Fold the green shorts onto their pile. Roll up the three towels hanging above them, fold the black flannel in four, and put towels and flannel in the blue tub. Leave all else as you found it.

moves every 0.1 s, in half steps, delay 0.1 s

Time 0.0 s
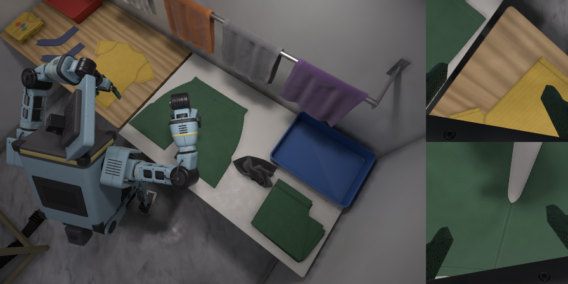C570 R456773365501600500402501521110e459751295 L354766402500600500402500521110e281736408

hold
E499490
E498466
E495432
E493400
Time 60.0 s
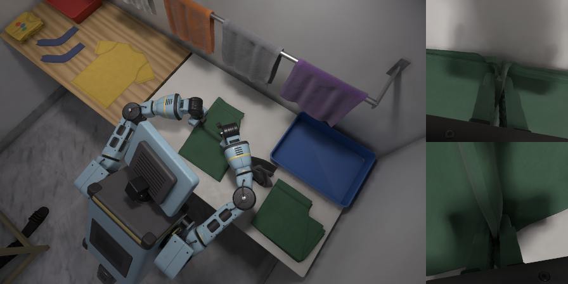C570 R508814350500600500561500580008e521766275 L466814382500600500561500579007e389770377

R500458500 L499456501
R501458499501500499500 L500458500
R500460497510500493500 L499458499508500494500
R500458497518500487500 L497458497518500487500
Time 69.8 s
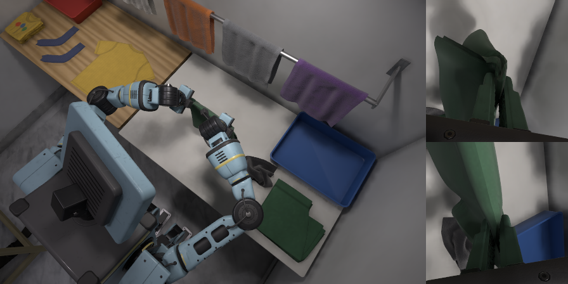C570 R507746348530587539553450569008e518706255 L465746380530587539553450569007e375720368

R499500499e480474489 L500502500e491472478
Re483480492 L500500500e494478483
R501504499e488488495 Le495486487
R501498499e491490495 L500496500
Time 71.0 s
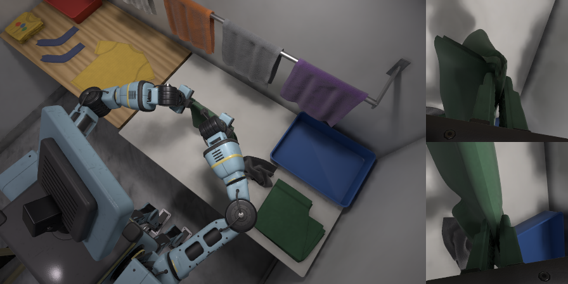C570 R507746348530587539553451569008e512699253 L465746380531587539553450569007e372712362

hold
hold
hold
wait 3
Re501510499
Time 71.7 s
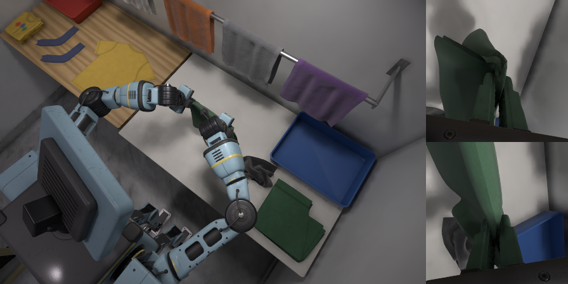C570 R507746348530587539553451569008e512699253 L465746380531587539553450569007e372712362

Re500532500
Re499550501
R500496500e494556503
Re492558503
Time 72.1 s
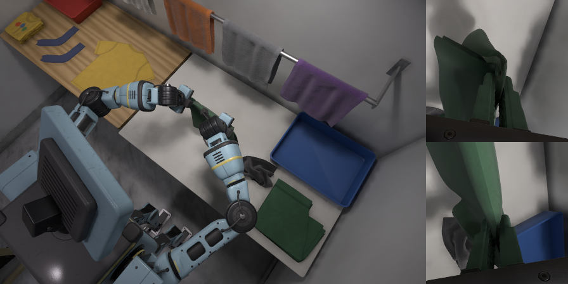C570 R507745348530587539553451569008e512705253 L465745380531587539553450569007e372712362

Re487556505
R501498499e486554506
Re482554508
Re478554509
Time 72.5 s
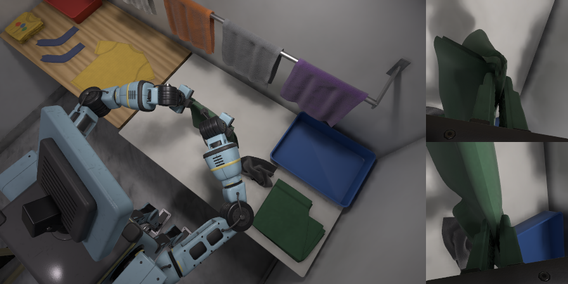C570 R507745348530587539553451569008e510717255 L465745380531587539553450569007e372712362

Re475552509
Re474550511
R503498500501502499500e469548513
Re465544514
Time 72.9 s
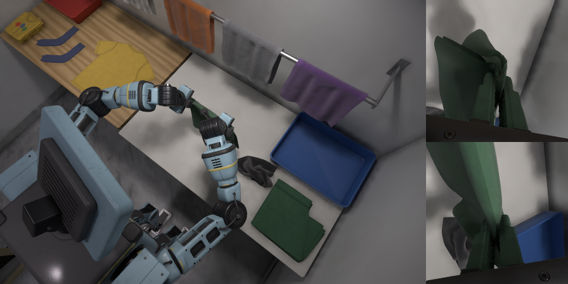C570 R507745348530587539552451569008e504728257 L465746380531587539553450569007e372712362

Re462542514
Re468534511
R501500499
R501498499
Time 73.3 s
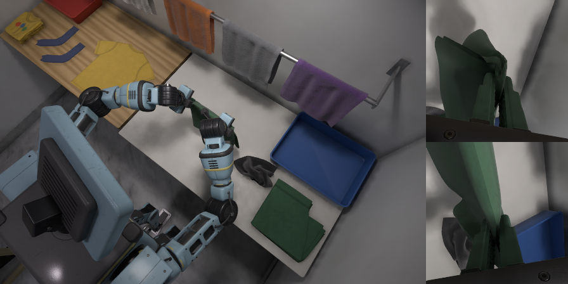C570 R507745348530587539553450569008e497737260 L465745380531587539553450569007e372712362

hold
hold
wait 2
R515492511504494498500 L507494498506492500500
R529486521508486497500e528476488 L515488498508484497500
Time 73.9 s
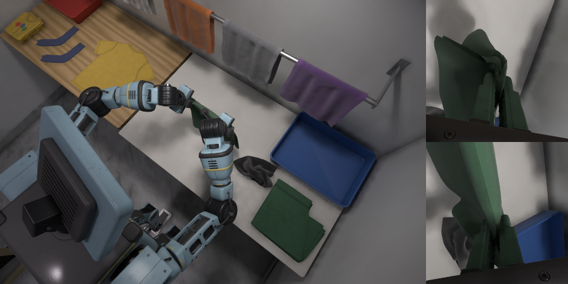C570 R507745348530587540552450569008e496738261 L465745380530587540552450569007e372712362

R536484525511482494500e536466482 L521484498511482497500
R535484527511482494500e532468483 L521486498511482497500
R532484527511482497500 L520486496511482494500
R531486528511482497500 L520488496510482495500
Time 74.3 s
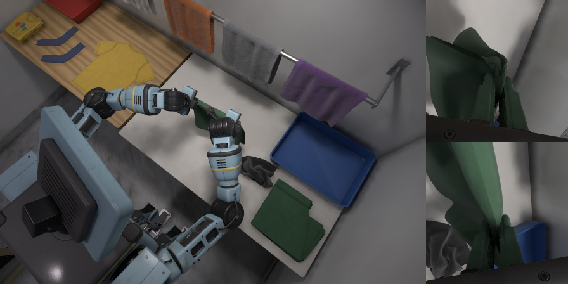C570 R515742353528583549542444571008e502732258 L469742380527583550541444572007e378710360

R531484528511482494500 L521484498511484497500
R532482527511482494500 L521484495511484497500
R534484526511482497500 L518488495510482495500
R532486524511482497500 L520486496511482494500
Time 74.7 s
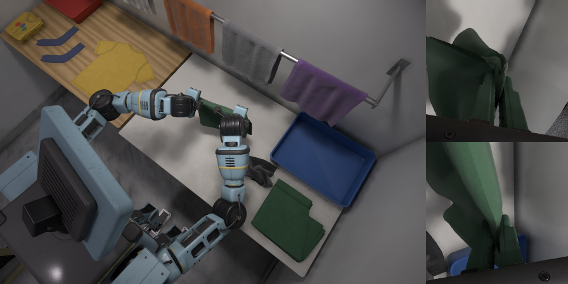C570 R522740359523578558530438572008e504729257 L474740379522578558531438572007e384709357

R532486524510482495500 L520486496513482495500
R531486526511482494500 L520486496511482497500
R531486526511484494500 L520486496510482495500
R529488524510484495500 L517488496510484495500
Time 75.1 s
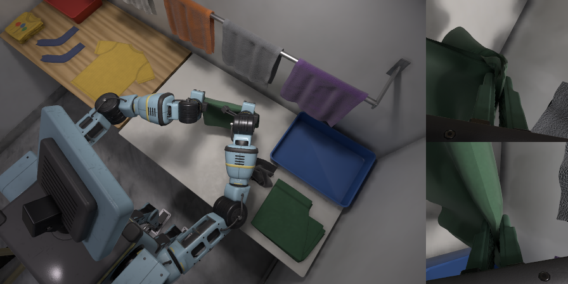C570 R530737365516572567517431570008e505725258 L478737378516572568517431570007e394707351

R519490515 L511492497507490498500
R506496505
hold
hold
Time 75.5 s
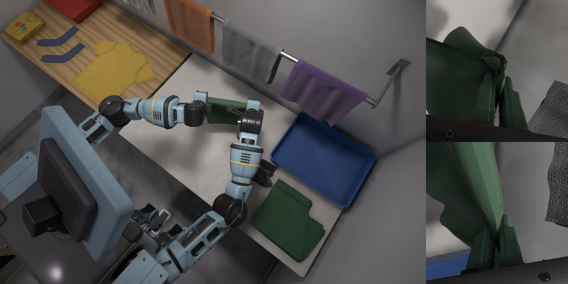C570 R532736367514571569514429569008e504723260 L480736378513570570514429569007e397707349

hold
hold
hold
B500498497
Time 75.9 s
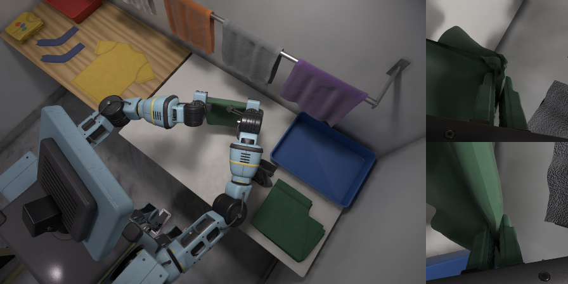C570 R532736367514571569514429569008e504723260 L480736378513570570514429569007e396707349

B502494492
B503488484
B504483476
B505477469
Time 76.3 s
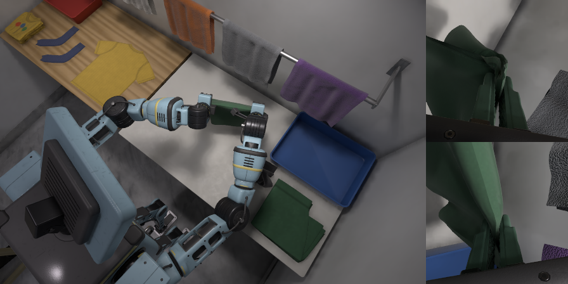C570 R539735362517571569516429569008e507723256 L487736374516570570516429568007e401707348

B506473464
B507469460
B507467456
B507465452
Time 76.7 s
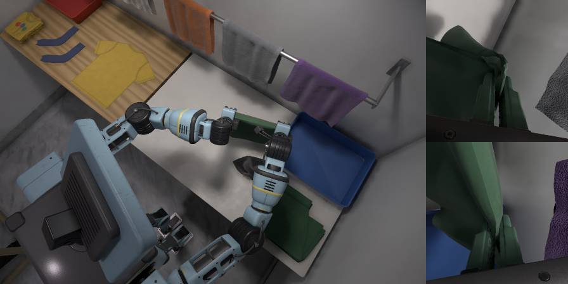C570 R562736338524571567523429567008e518723238 L513736356523570567523429566007e422707341

B508464451
B508464451
B507464452
B507466454
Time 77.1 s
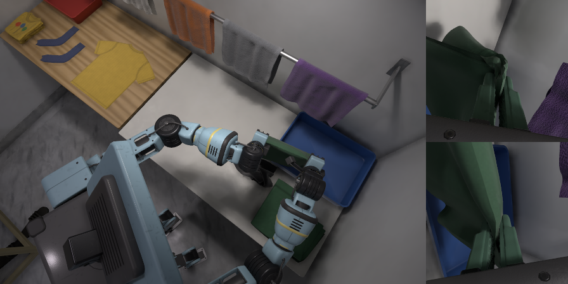C570 R589736305534571562533429562008e530723213 L542736329533570563533429562007e451707328

B507469458
B506472463
B505476468
B504481474
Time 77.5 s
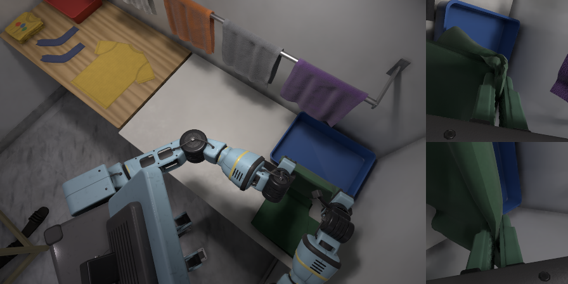C570 R607736274541571558540429558008e538723189 L564736304540570559540429557007e474707313

B503487481
B502492489
hold
hold
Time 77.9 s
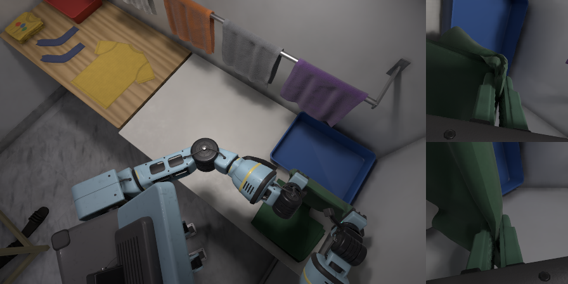C570 R613736260544571556543429556008e540723177 L572736293543570557543429555007e484707305

hold
hold
E497504
E487515
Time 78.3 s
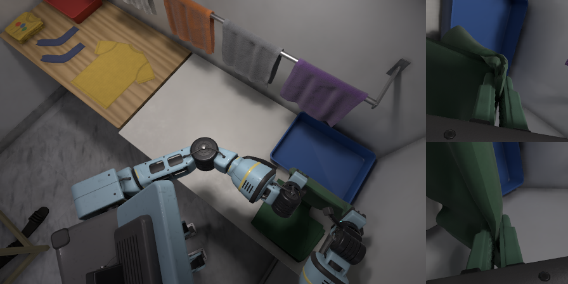C570 R613736261544571556543429556008e540723177 L571736294543570557543429555007e483707305

E478526
E479525
hold
hold
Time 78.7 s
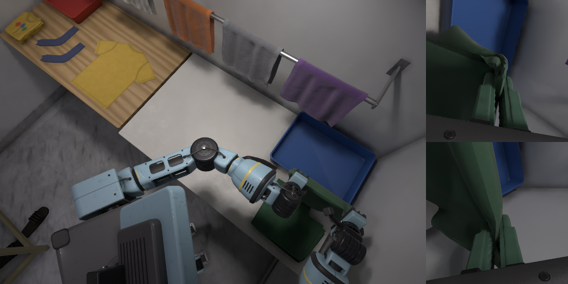C570 R613736261544571556543429556008e540723177 L571736293543570557543429555007e483707305

hold
hold
hold
hold
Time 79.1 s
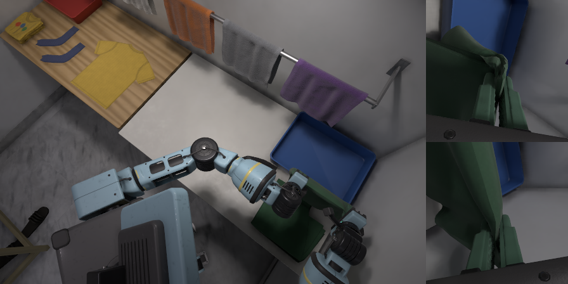C570 R613736261544571556543429556008e540723177 L571736293543570557543429555007e483707305

hold
hold
hold
hold
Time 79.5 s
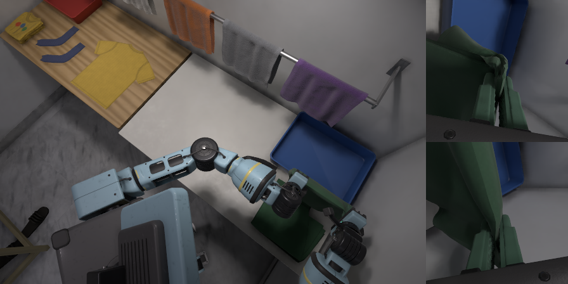C570 R613736261544571556543429556008e540723177 L571736293543570557543429555007e483707305

hold
hold
hold
hold
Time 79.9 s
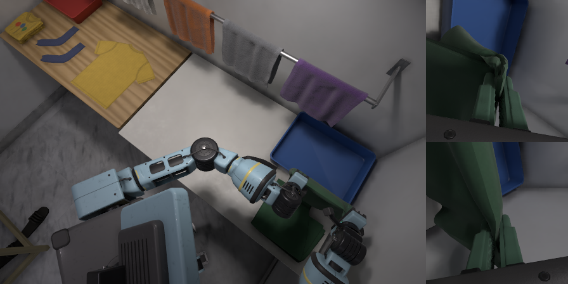C570 R613736261544571556543429556008e540723177 L571736293543570557543429555007e483707305

hold
hold
hold
hold
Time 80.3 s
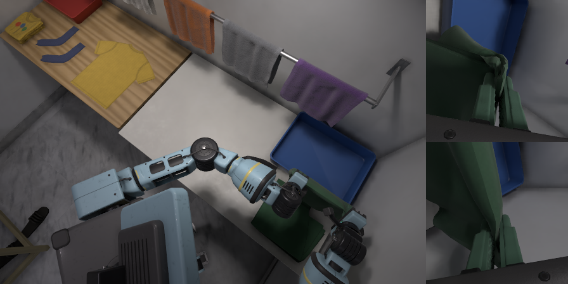C570 R613736261544571556543429556008e540723177 L571736293543570557543429555007e483707305

hold
hold
hold
hold
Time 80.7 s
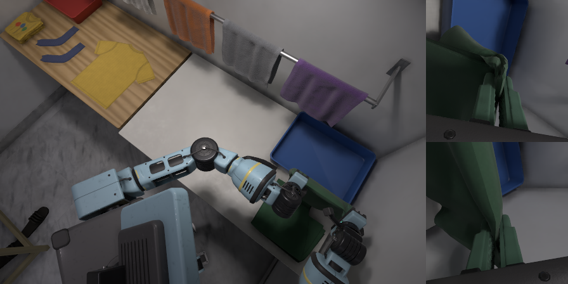C570 R613736261544571556543429556008e540723177 L571736293543570557543429555007e483707305

hold
hold
hold
hold
hold
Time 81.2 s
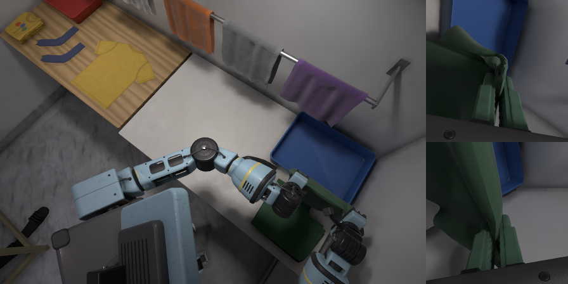C570 R613736261544571556543429556008e540723177 L571736293543570557543429555007e483707305

hold
hold
R504512503 L504514503
R505526507 L505528507
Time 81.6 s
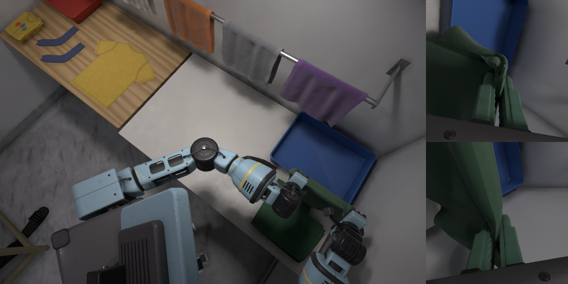C570 R613736261544571556543429556008e540723177 L571737294543570557543428555007e484707305

R506536509 L506534509
R508534510 L506532509500500500500
R506532509 L507532507
R507532507 L507532507500500500500
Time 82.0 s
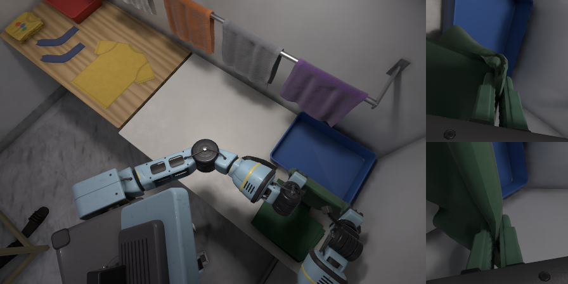C570 R615744263544571556543429556008e539725179 L573744295543570557543429556007e483711304

R506532509 L507532507
R506532509 L507532507500500500500
R505532505 L503534505
R502532500 L500534502
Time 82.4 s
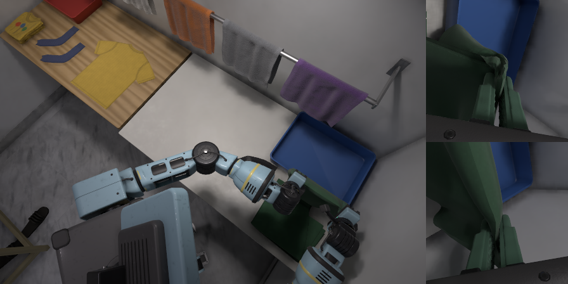C570 R616750265544571556543429556008e538726181 L574750297543571556543429556007e483714304

R498534500 L500532500
R500534500502500500500 L500532500
R500534500 L498534500
R498532498 L498534500
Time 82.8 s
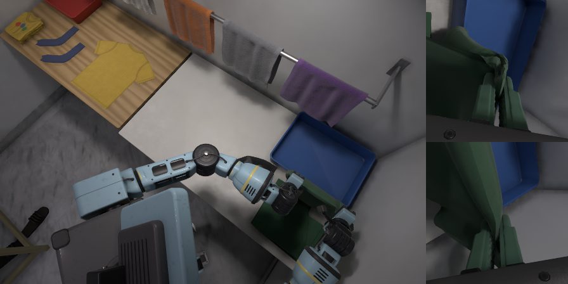C570 R616758265543571556543429556008e537729182 L574758297543571556543429556007e483718303

R495530495 L495532495
R492526488 L492528488
R491524486 L491524486
R491526484 L489526486
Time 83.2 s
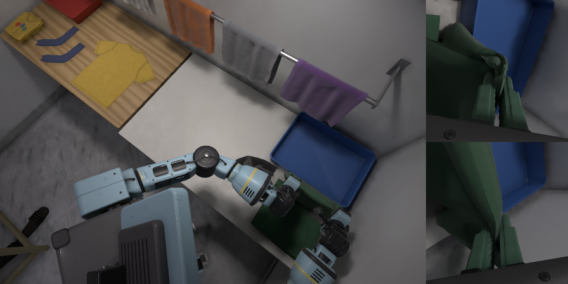C570 R615765263544570556543429556008e536734179 L573765295543571556543429556007e482722302

R491526486 L489526486e498508502
R489526486 L489526486e498508500
R485526481 L487524483
R484522477e491528474 L484522479
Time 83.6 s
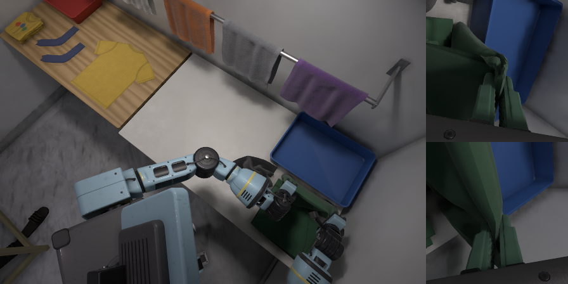C570 R612771260544570556543429556008e535739174 L570771292543570556543429556007e482725302

R483524474e489530471 L480522476
R482522476e492526468 L481522474
R480524476e492526468 L481524474
R482520476 L484522477
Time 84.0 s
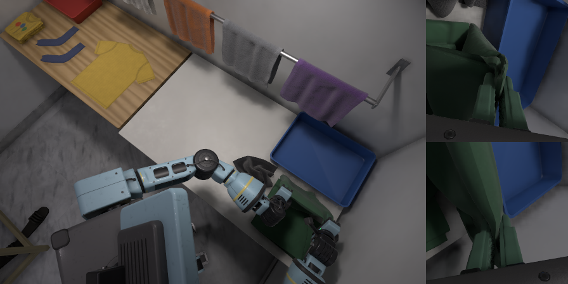C570 R609775255543571556543429556008e533744169 L567775287543571556543429556007e481727301

R489510486 L491510486
R497504495 L495504495
hold
hold
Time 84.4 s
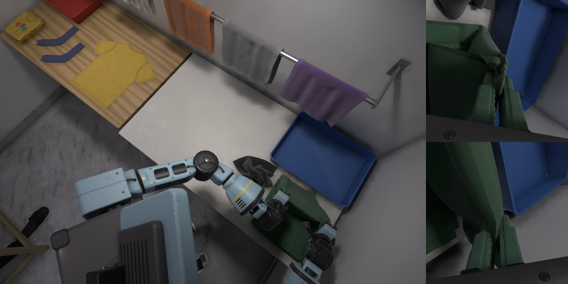C570 R607778252544570556543429556008e532747164 L565777284543570556543429556007e481729301

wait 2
R500498498
L502500498
R502500498
R502500498
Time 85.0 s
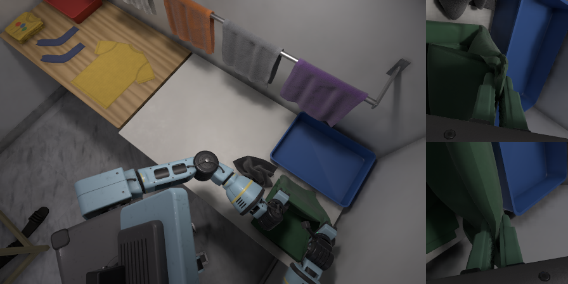C570 R607777252543571556543429556008e532747164 L565778284543571556543429556007e481729300

hold
hold
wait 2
Re495508505
Re489518514
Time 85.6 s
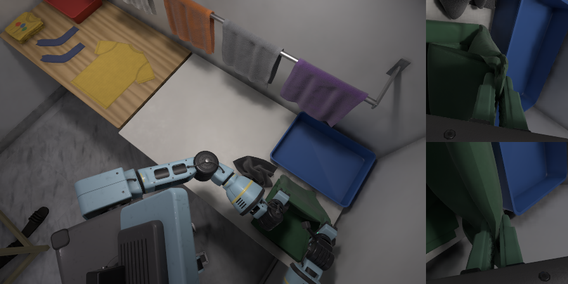C570 R607777252543571556543429556008e532747164 L565778284543571556543429556007e481729300

Re484522519
Re482522521
Re481520523
hold
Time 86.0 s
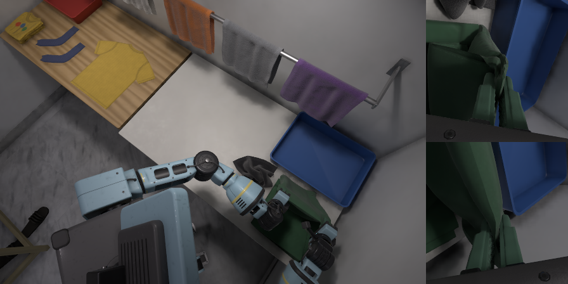C570 R607777252543571556543429556008e528752169 L565778284543570556543429556007e481729300

R500500498e494508509 L498500500
hold
hold
hold
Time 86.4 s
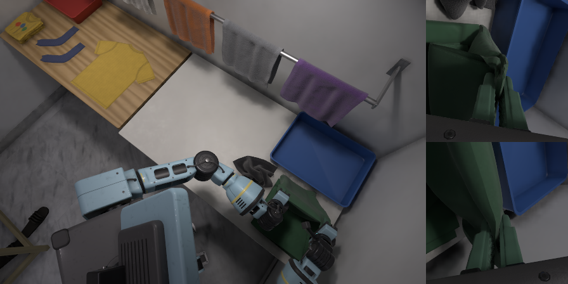C570 R607777252543571556543429556008e527753170 L565778284543571556543429556007e481729300

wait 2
R494508489 L494508491
R486518479 L485518481
R482524476 L480524476
R482520476502500498500 L482520476502500498500
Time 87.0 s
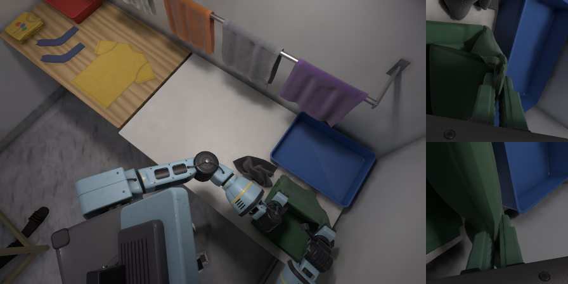C570 R605780250543571556543429556008e526755168 L564780282543571556543429556007e481731300

R484520477 L482520476
R482522476 L482522478
R482520476 L482522478
R482522476502502498500 L482522478502500498500
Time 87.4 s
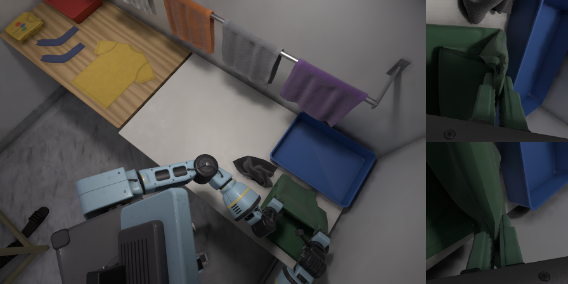C570 R602784245544570557542429556008e523759162 L560784277544570557542429556007e480734298

R484522477 L482522476
R484522477502500498500 L484522477
R484522477 L482522476502500498500
R482524476502500498500 L482524478
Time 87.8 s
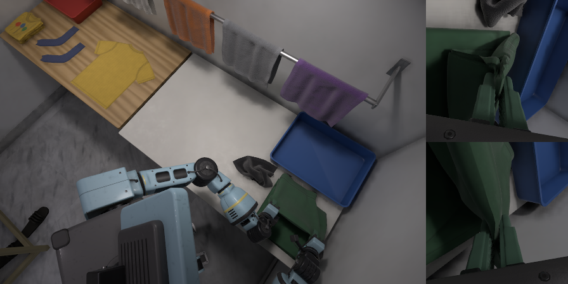C570 R598789240545569557542427555008e519763155 L556789272544569557542428555007e479737296

R482522476 L482522478502500498500
R482522476502500498500e478518477 L482522476504500499500
R484522477e476518479 L480524476
R484524477502500498500 L482522478
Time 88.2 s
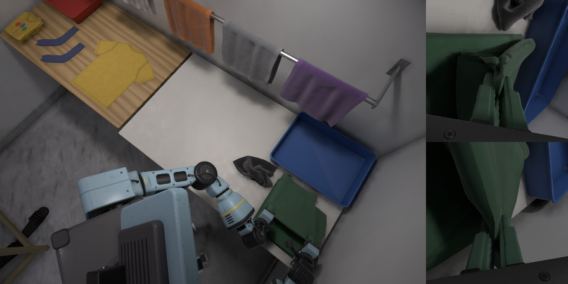C570 R594794235545568558541426554008e514767150 L552794267545567558541426554007e478741293

R484520478 L484520478502500498500
R484522479502502498500 L484520479e499508485
R486520479 L483520480502500498500e501506486
R486520479502500498500 L485520481
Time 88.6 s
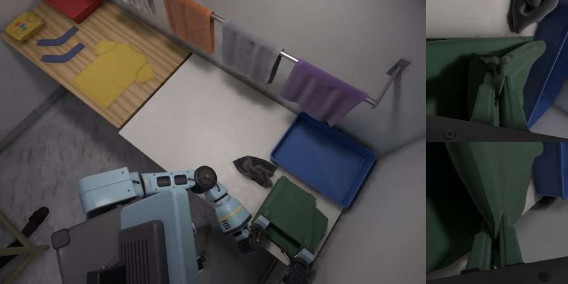C570 R590799231546566559540425553008e510770145 L549799263546566559540425553007e478744290

R485520481 L485522481502500498500
R486520479502500498500 L485520481
R486520479 L483520480502500498500
R485520481502500498500 L485520481
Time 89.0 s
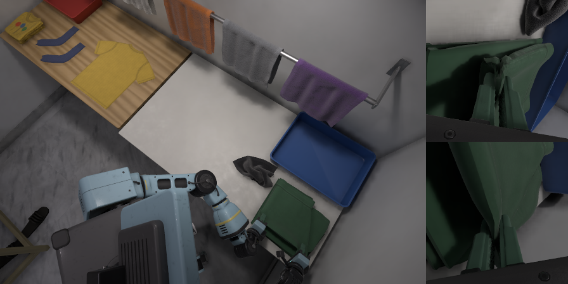C570 R587804226547565560539424552008e505772139 L545804258547565560539424552007e477747285

R492512488 L490512488502500500500
hold
hold
hold
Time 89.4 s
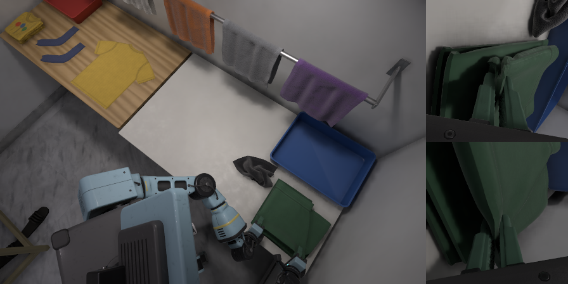C570 R585806224547564561539423551008e504772137 L543806256547564561539423551007e476748284

hold
R502496500500500500503 L500498502500500500504
R502494502500500500514 L502496502500500500515
R503494505 L503494505
R503496505500500500510 L504494503500500500510
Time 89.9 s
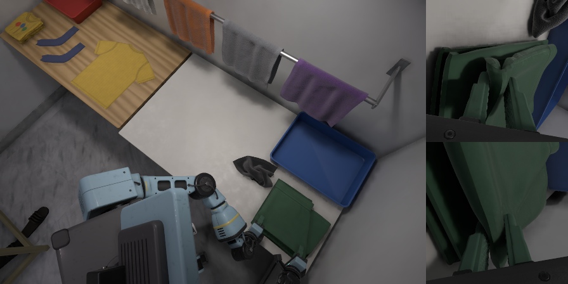C570 R585805224547564561539423551022e504772137 L543806256547564561539423551022e476748284

R501496504 L503494505
R500494502 L502494502
R492494490 L492494490
R482494476 L482494476
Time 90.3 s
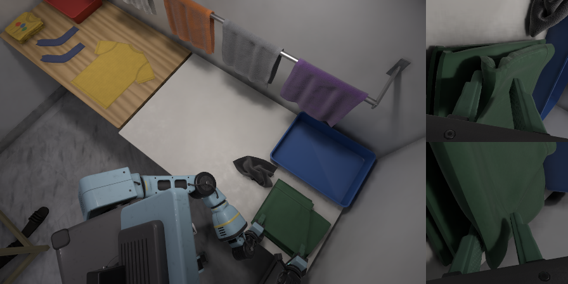C570 R586804225547564561539423551032e505772138 L544804257547564561539424551032e477747285

R478496467 L478494467
R478494469502500500503 L478494467500500500503
R478494469 L478496469
R477496471 L477496471
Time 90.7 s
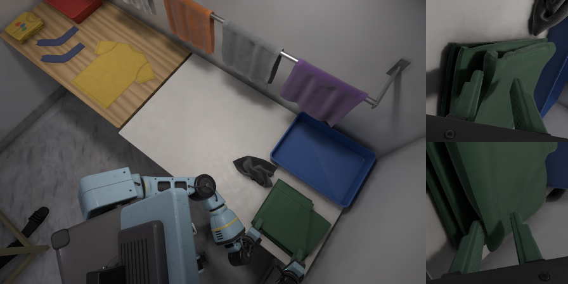C570 R581803218547564561539423551035e500771129 L539803250547564560539424551035e476749282

R477494469 L477494469
R477494473498500500503 L477492471500500500503
R478486488495500503500 L478486488498500502500
R478478506495500505503 L480478506495500505503
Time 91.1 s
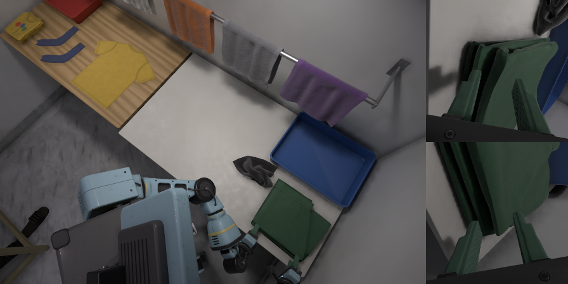C570 R576802213547564561539423551038e497770124 L535802245547564560539424551038e476750279

R479470516493500505500e504504513 L482474517493500505500e502488533
R476472518493500507503 L481474513493500505503e502488533
R478472516493500507500 L481472513493498507500
R477474516493500507503 L481472513493498507503
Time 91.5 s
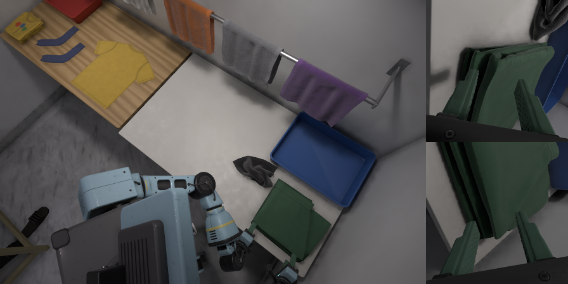C570 R572796215544569557542427555044e498771125 L530797247545569557542427554044e476748286

R477470516493500505500 L481470513493500505500
R477472516493500505503 L481472513493500505503
R477472516493500507500 L481474513493500507500
R479474514493500505500 L483474513493500507500
